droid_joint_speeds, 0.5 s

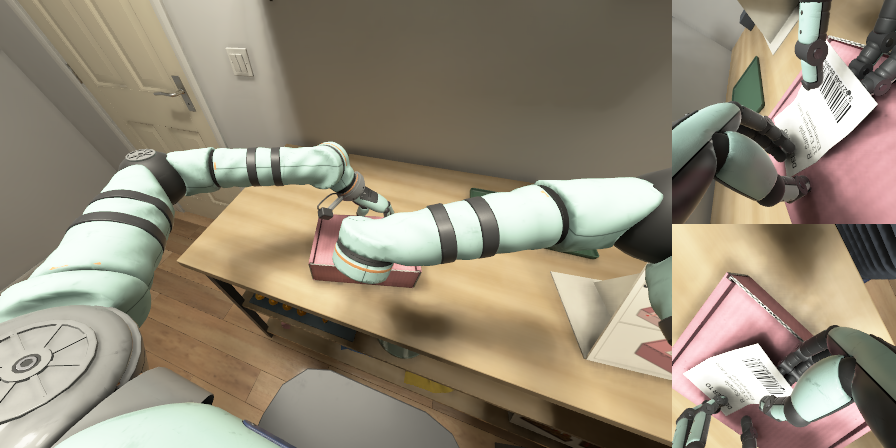R joints 102 21 -87 112 -150 100 77, 422 70 118, 91 15 -39, -39 -5 -92, 17, tips 13 25 104, 17 54 105, 3 54 106. L joints 76 60 -69 106 101 -52 -3, 502 89 93, 15 0 -99, -25 97 -4, 26, tips 13 -20 104, 18 -58 105, 4 -59 105. Torso joints 241. Base. Head 21 42. Camera 136 30 513, 60 26 -76, 35 -93 -5

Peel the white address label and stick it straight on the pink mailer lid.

[0.13, 0.08, -0.07, 0.27, 0.06, 0.00, 0.22, 0.78, 0.000, 0.000, 0.000, 0.000, 0.000, 0.000, 0.000, 0.002, -0.002, 0.01, 0.01, 0.00, 0.01, 0.00, -0.01, 0.01, 0.64, 0.000, 0.000, 0.000, 0.000, 0.000, 0.000, 0.000, 0.000, 0.000, -0.003, 0.000, 0.000, 0.000, 0.00, 0.00]
